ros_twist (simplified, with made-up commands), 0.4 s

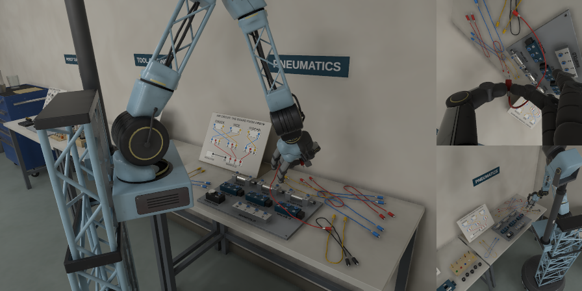R 610 86 289, 45 46 -77, -89 20 -40, 4, tips 0 -16 158, 30 95 176, 0 12 161, -30 94 176. Camera 58 -880 795, 23 90 -37, 96 -27 -6

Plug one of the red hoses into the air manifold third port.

twist: {linear: {x: -0.139, y: 0.141, z: -0.132}, angular: {x: 0.27, y: 0.35, z: -0.09}}
gripper: {position: 0.000}
thumb: {thumb_x: 0.000, thumb_y: 0.000, thumb_z: 0.000}
index: {index_x: 0.000, index_y: 0.000, index_z: 0.000}
middle: {middle_x: 0.000, middle_y: 0.000, middle_z: 0.000}
ring: {ring_x: 0.000, ring_y: 0.000, ring_z: 0.000}
